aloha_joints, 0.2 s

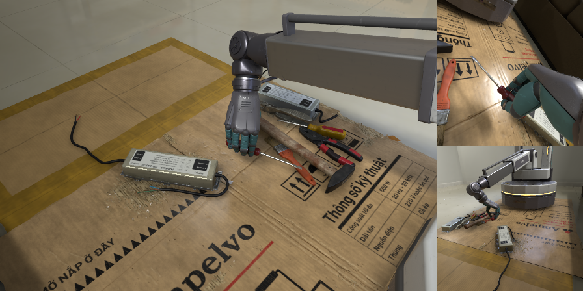R joints 10 73 285 24 -101 -139, 690 -49 87, 0 0 -100, -62 79 0, 16, tips 16 30 122, 21 62 123, 4 60 123, -13 56 119, -27 57 107. Torso joints 10. Camera 325 434 655, 51 -53 -68, -72 -69 0
[0.174, 1.275, 0.285, 0.422, -1.769, -2.432, 0.18, 0.016, 0.030, 0.122, 0.021, 0.062, 0.123, 0.004, 0.060, 0.123, -0.013, 0.056, 0.119, -0.027, 0.057, 0.107, 0.010]

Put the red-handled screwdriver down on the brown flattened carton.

[0.177, 1.286, 0.281, 0.422, -1.780, -2.428, 0.02, 0.018, 0.053, 0.113, 0.020, 0.048, 0.119, 0.005, 0.051, 0.119, -0.013, 0.054, 0.118, -0.027, 0.057, 0.108, 0.010]
